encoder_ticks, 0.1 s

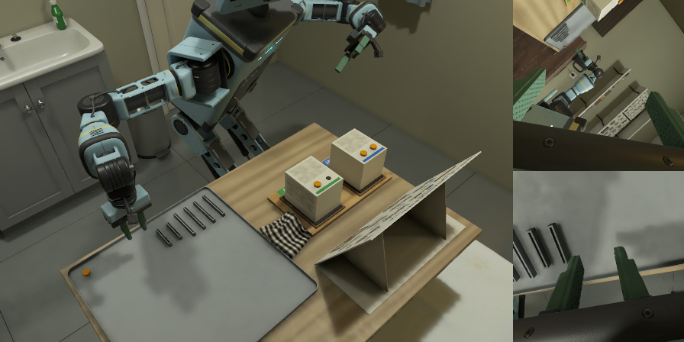R joints 123 123 -87 91 -91 96 -13, 162 -732 114, 0 1 -100, -32 -95 -1, 35. L joints 88 59 -51 124 -46 45 -106, 417 91 256, -4 -98 -20, 55 -19 81, 110. Torso joints 365. Base. Camera 840 -1192 1029, -38 61 -69, 86 50 -4
3450,3444,1064,3086,1011,3144,1902,35,3047,2725,1468,3456,1530,2557,837,110,365,0,0,2048

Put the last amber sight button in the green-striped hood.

3453,3432,1042,2926,993,3119,1754,35,3046,2724,1468,3455,1530,2557,836,110,365,0,0,2048
